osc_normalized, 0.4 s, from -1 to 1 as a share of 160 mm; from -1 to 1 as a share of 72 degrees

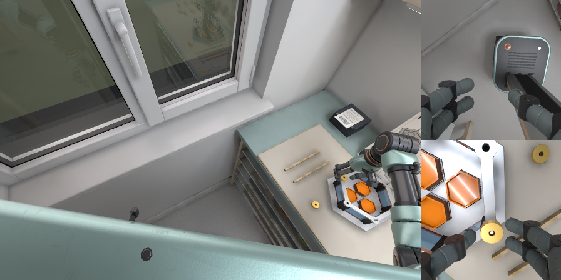R 464 -455 110, 0 0 -100, -2 100 0, 32, tips 0 -25 145, 12 25 147, -12 24 146. L 131 240 107, 0 0 -100, 0 -100 0, 38, tips 0 28 146, 12 -27 147, -12 -27 147. Base. Camera 118 9 826, 51 8 -86, 15 -99 0

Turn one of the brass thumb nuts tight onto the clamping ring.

[0.005, 0.008, -0.018, 0.002, 0.001, 0.658, 0.48, 0.000, 0.000, 0.000, 0.000, 0.000, 0.000, 0.000, 0.000, 0.000, 0.000, 0.000, 0.000, 0.000, 0.000, 0.000, 0.39, 0.000, 0.000, 0.000, 0.000, 0.000, 0.000, 0.000, 0.000, 0.000, 0.000, 0.000, 0.000]
